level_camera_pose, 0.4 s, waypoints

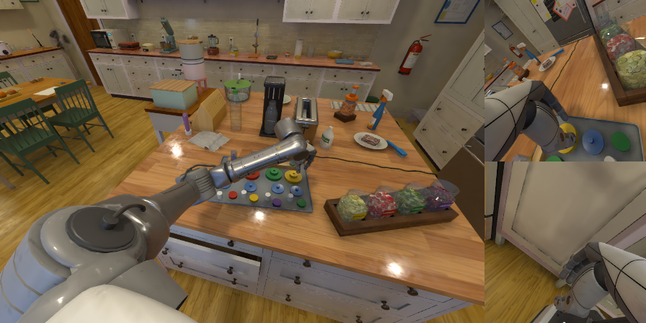R 219 1127 -328, 0 100 0, -23 0 -97, 30, tips 15 28 134, 25 74 135, 6 74 135, -11 74 131. L 251 530 581, 0 100 0, -85 0 -53, 13, tips 15 -30 134, 16 -71 135, 7 -47 80, -11 -43 71. Base. Head 35 40. Camera 1599, 0 65 76, 100 0 0
R555782168500600500477500403030t500500500i500500500m500500500r500500500 L563632395500600500415500447013t500500500i500500500m500500500r500500500 B500500500 E500500

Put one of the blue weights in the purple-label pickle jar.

L563663396500600500415500447013i500499500m500500501r501500500
